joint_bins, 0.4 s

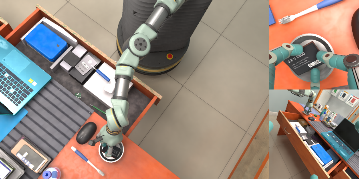R joints 49 34 -6 109 -92 96 -146, 452 -124 401, 2 99 -12, 100 -2 -2, 142, tips 0 -82 147, 71 41 147, -71 41 147. L joints 97 45 102 31 58 76 -134, 432 829 171, 19 32 -93, 81 -59 -4, 35, tips 0 13 144, 28 -14 146, -28 -14 146. Torso joints 195. Camera 437 941 1321, -13 -29 -95, -99 14 9

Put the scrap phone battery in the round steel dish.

128 128 128 128 128 128 128 255 128 128 128 128 128 128 128 128 128 126 127 130 130 130 126 127 35 128 128 128 128 128 128 128 128 128 128
